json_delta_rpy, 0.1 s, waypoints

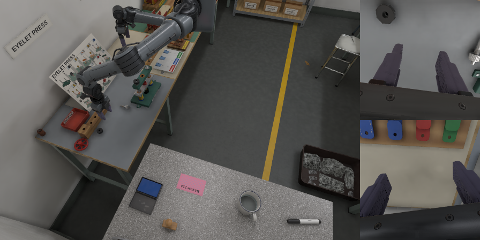R 516 -138 935, 0 0 -100, 0 100 0, 94. L 475 492 912, -1 0 -100, -30 -95 0, 51. Base. Camera -63 1172 1919, 9 -55 -83, -99 -12 -4

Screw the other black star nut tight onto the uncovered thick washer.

{"right": {"position": {"x": 0.3, "y": -0.2, "z": 0.8}}, "left": {"position": {"x": 30.7, "y": 39.4, "z": -29.6}, "rotation": {"roll": 0.0, "pitch": -0.3, "yaw": 12.5}}, "base": {"forward": 0.2, "left": 0.2, "turn_left": 0.0}}
